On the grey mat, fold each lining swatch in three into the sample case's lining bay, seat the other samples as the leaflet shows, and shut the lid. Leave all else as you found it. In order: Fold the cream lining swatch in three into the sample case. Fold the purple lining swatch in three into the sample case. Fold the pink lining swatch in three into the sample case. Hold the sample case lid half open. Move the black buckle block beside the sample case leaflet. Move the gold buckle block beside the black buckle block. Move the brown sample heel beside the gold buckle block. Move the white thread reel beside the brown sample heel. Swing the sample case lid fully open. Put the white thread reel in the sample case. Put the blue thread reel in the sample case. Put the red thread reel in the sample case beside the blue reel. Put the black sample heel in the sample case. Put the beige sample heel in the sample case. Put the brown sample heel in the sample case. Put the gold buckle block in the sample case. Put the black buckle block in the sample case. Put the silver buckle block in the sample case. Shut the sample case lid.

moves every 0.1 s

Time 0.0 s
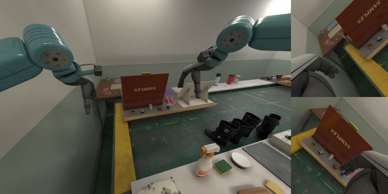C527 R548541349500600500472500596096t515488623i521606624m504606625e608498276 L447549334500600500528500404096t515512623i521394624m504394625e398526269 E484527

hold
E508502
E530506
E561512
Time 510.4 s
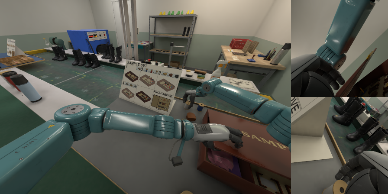C537 R574611378494600494487506599047t515516624i521578625m504578625e604555289 L568580290573568494432573506036t515478624i521427625m504427625e446562301 E500537

R500492500
R500490500
R500488500
R500487499
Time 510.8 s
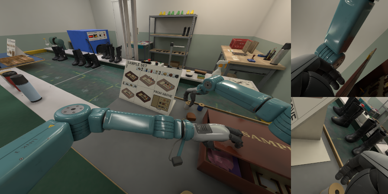C537 R574606378494600494487505599048t515515624i521578625m504578625e604554289 L568580290573568494432573506036t515478625i521427625m504427625e446562301 E500537

R500487500
R501487500 Lt499499499
R500486500
R500485500
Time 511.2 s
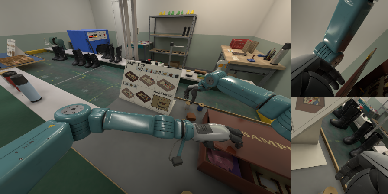C537 R574600378494600494487505599048t515515624i521578625m504578625e605551289 L568580290573568494432573506036t515478624i521427625m504427625e446562301 E500537

R500484500 Lt500499500
R500484500
R500485500
R500491500
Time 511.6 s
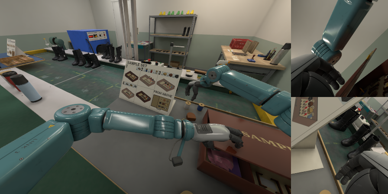C537 R574594378494600494487505599048t515515624i521578625m504578625e605549289 L568580290573568494432573506036t515479624i521427625m504427625e446562301 E500537

hold
hold
R500498500
R500491499501500500500 Lt501499501
R501484497502501499500
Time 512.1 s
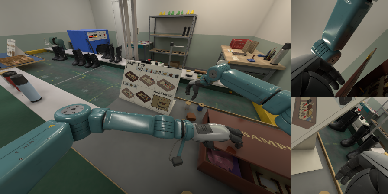C537 R574592378494600494487505599048t515515624i521578625m504578625e606548289 L568580290573568494432573506036t515479624i521427625m504427625e446562300 E500537

R503480494503501499500
R505479490503501499500e514489489 Lt500498500
R507479485504501499500
R509478482504501499500
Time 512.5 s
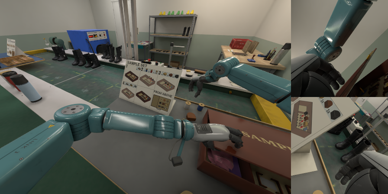C537 R576583374496600500489500599048t515515624i521578625m504578625e611544284 L568580290573568494432573506037t515479625i521427625m504427625e446562301 E500537

R511478479503501499500
R513478477503502499500
R514478475504502498500
R514478474504501498500 Lt500497499
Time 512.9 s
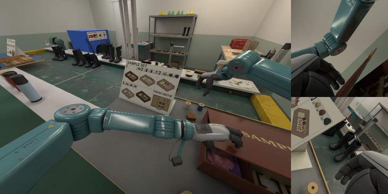C537 R581574364498600506491494599048t515515624i521578625m504578625e620541275 L568580290573568494432573506037t515479625i521427625m504427625e446562301 E500537

R515479474503501499500
R516479475504502500500t500501500
R518479474504503500500m500499500
R521479472504503500500i500499500
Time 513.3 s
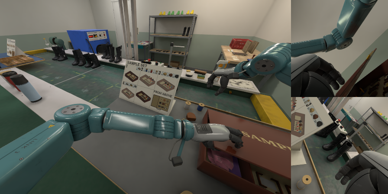C537 R588565353500599512494488599047t515516624i521578625m504578625e628539264 L568580290573568494432574506036t515478624i521427625m504427625e446562301 E500537

R524478469504503500500t500504500i500498500
R526478467504503500500t500501500m500499500 Lt500499500
R528477467504503500500t500504500i500498500
R529478466504503500500t500499500i500499500m500499500
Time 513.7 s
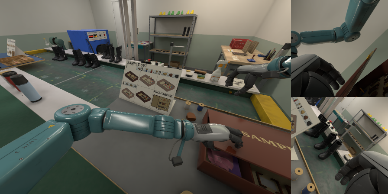C537 R599555340500598519498481598043t515518624i521576625m504577625e634538248 L568580290573568494432574506036t515478624i521427625m504427625e446562301 E500537

R530479464504503500500
R530479464504502500500t500499500m500499500 Lt499499500
R530481464504502500500
R529483465504503500500t500501500i500499500m500499500
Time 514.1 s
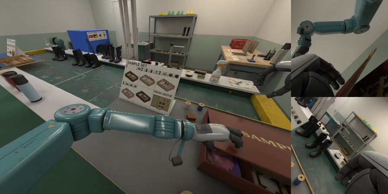C537 R612546324501597526502474597043t515518624i521576625m504576625e637539229 L568580290573568494432573506036t515479624i521427625m504427625e446562301 E500537

R527485465504503500500t500504499i500498500 Lt500499500
R525487466504503500500t500501500i500499500m500499500e497508466
R523489467503503500500t500504500i500498500e496512469
R520492469503503500500t500500501i501500500
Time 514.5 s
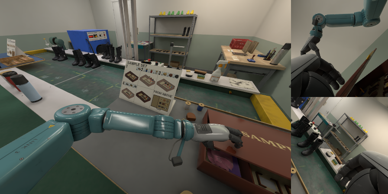C537 R623540310502595532507468595040t515520624i521574625m504575625e636543214 L568580290573568494432573506036t515479624i521427625m504427625e446562301 E500537

R517495470503503500500t500503500i500498500
R515496471503502500500t500499500i500500501m500499501
R513496472503501500500i500500501
R513497473502501500500i500501500m500498500
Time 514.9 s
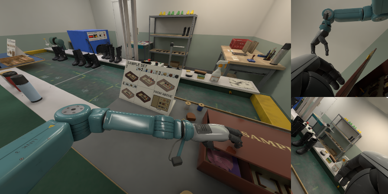C537 R630538297503593536509463593038t515521624i521574626m504574625e632547201 L568581291573568494432573506036t515479624i521427625m504427625e446562301 E500537

R512498474502501500500i500500499m500499500
R511498474502501500500t500501500m500499500
R509497475502501499500i500499500e491512484 Lt501499500
R509498475502501499500i500501500e491512487
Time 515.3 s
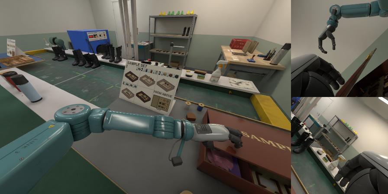C537 R635537286505592540511460591038t515521624i521573625m504573625e628551193 L568580290573568494432573506036t515479624i521427625m504427625e446562301 E500537

R508499476501501500500i500499500
R507498477501501500500i501500500
R506498478502501500500i500499500m500499500
R505499479502501500500
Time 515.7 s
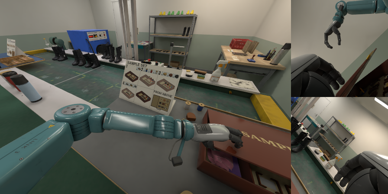C537 R638536276506591542512458590037t515521624i521573625m504573625e624556187 L568580290573568494432573506037t516479624i521427625m504427625e446562301 E500537

R505499480502501500500
R504499480501501500500 Lt500498500
R504500481501501500500t500501500i500499500
R503500483501501500500
